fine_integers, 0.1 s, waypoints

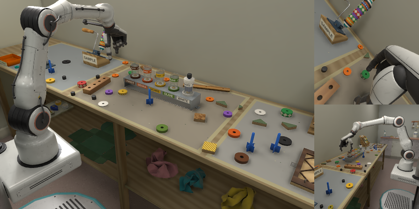R 683 277 989, 0 -1 -100, 86 51 0, 55, tips 22 16 176, 22 122 178, 9 62 106, -14 57 94, -30 55 85. Base. Camera -229 -932 1518, 63 59 -50, 69 -73 1
68276,27727,98943,15575,27209,-77,5511,2158,1563,17634,2152,12207,17792,886,6202,10557,-1421,5725,9367,-2998,5519,8473,0,0,0

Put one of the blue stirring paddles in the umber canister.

65038,34701,98353,15324,27436,-56,3654,2157,2817,17632,2151,10643,17795,868,6204,10508,-1426,5725,9287,-3008,5628,8336,-27,-41,1
